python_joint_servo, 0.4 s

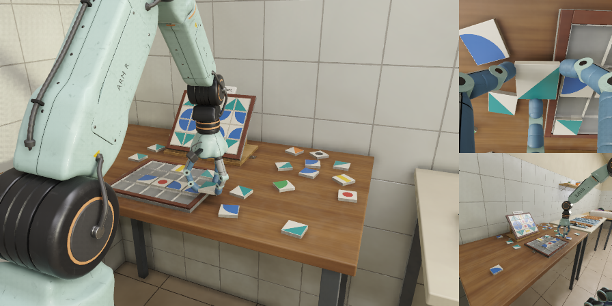R joints -22 22 108 -6 41 -53, 419 173 53, 1 0 -100, 20 98 0, 51, tips 0 -32 147, 32 18 147, -26 16 146. Torso joints 237. Base. Camera -171 -405 471, 70 61 -37, 65 -76 -1
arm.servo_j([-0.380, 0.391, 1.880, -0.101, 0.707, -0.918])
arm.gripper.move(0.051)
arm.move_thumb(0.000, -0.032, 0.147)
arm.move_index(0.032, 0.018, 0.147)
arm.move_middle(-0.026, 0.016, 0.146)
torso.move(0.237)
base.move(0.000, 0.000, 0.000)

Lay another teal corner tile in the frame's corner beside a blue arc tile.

arm.servo_j([-0.515, 0.367, 1.948, -0.133, 0.681, -0.728])
arm.gripper.move(0.036)
arm.move_thumb(0.000, -0.028, 0.145)
arm.move_index(0.025, 0.014, 0.145)
arm.move_middle(-0.021, 0.013, 0.145)
